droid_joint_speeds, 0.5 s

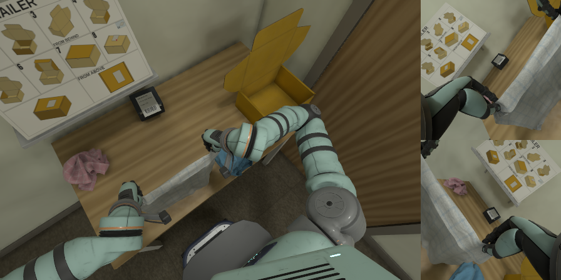R joints 59 54 -29 142 112 -140 122, 387 -148 284, 0 0 -100, 99 17 0, 0, tips 11 33 104, 18 43 106, 3 42 105. L joints 101 66 -78 140 94 -93 117, 388 101 284, 0 0 -100, -98 22 0, 0, tips 14 -34 104, 19 -45 106, 2 -38 104. Torso joints 261. Base. Camera 196 24 897, 32 -28 -91, -60 -80 3

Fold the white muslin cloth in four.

[-0.26, -0.23, 0.07, -0.15, -0.35, -0.01, -0.31, 1.00, 0.000, 0.000, 0.000, 0.000, 0.000, 0.000, 0.000, 0.000, 0.000, -0.18, -0.07, -0.04, -0.18, -0.23, 0.10, -0.15, 1.00, 0.000, 0.000, 0.000, 0.000, 0.000, 0.000, 0.000, 0.000, 0.000, 0.001, 0.000, 0.000, 0.000]
